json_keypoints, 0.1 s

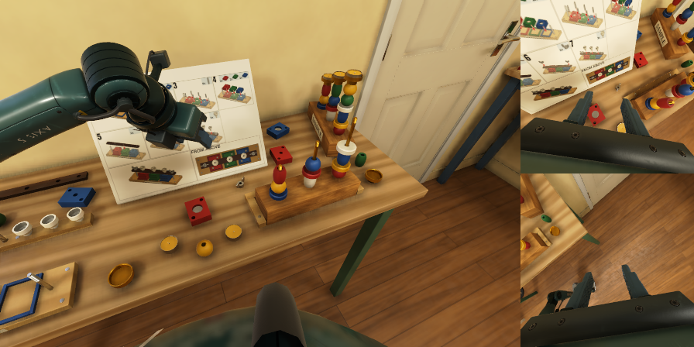R 423 -521 301, 25 0 -97, 0 -100 0, 51. L 502 160 208, 55 -14 -82, -24 -97 1, 51. Base. Camera 111 4 501, 71 4 -70, 5 -100 0
{"right": {"points": [393.1, -521.2, 417.1, 423.2, -485.7, 300.8, 423.2, -557.2, 301.0]}, "left": {"points": [435.7, 177.7, 306.6, 493.2, 126.0, 208.2, 510.3, 194.6, 207.6]}, "base": [0.0, 0.0, 0.000]}

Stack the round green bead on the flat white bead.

{"right": {"points": [393.1, -521.1, 417.1, 423.2, -485.8, 300.8, 423.2, -557.3, 301.0]}, "left": {"points": [425.4, 233.6, 295.7, 483.8, 183.2, 197.2, 499.5, 252.2, 196.7]}, "base": [0.0, 0.1, 0.000]}
